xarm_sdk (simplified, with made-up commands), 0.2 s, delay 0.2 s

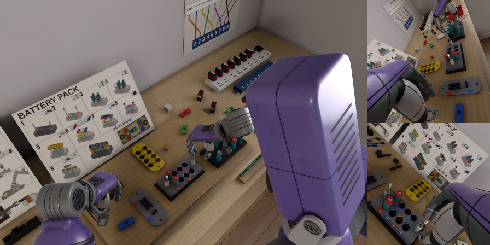R 452 -108 143, -1 0 -100, 97 25 -1, 26, tips 15 27 125, 24 68 126, 6 67 125, -10 40 66. L 487 207 184, 0 0 -100, -46 89 0, 19, tips 15 -30 124, 24 -63 125, 6 -64 125, -10 -40 66. Base. Camera 108 333 889, 47 -49 -73, -70 -71 3
right.set_servo_cartesian([452.0, -108.0, 142.7, -179.7, -0.2, 104.3])
right.set_gripper_position(227)
right.move_thumb(15.4, 26.8, 124.5)
right.move_index(23.8, 67.7, 125.9)
right.move_middle(6.0, 67.2, 125.4)
right.move_ring(-10.1, 40.2, 65.6)
left.set_servo_cartesian([486.6, 207.3, 183.9, -179.8, 0.1, -152.4])
left.set_gripper_position(169)
left.move_thumb(15.2, -29.7, 124.2)
left.move_index(24.0, -63.4, 125.2)
left.move_middle(5.8, -64.3, 125.1)
left.move_ring(-10.1, -40.0, 65.7)
base.move(0.0, 0.0, 0.0)

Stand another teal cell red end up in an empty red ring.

right.set_servo_cartesian([439.9, -209.9, 136.0, -179.8, -0.2, 117.0])
right.move_thumb(15.5, 26.6, 124.5)
right.move_index(23.8, 68.3, 125.9)
right.move_middle(6.0, 67.1, 125.5)
right.move_ring(-10.1, 40.3, 66.0)
left.set_servo_cartesian([486.4, 207.2, 184.1, -179.9, 0.1, -152.4])
left.set_gripper_position(171)
left.move_thumb(15.4, -29.8, 124.2)
left.move_index(23.9, -63.1, 125.1)
left.move_ring(-10.1, -40.1, 65.6)
base.move(0.0, 0.1, 0.0)
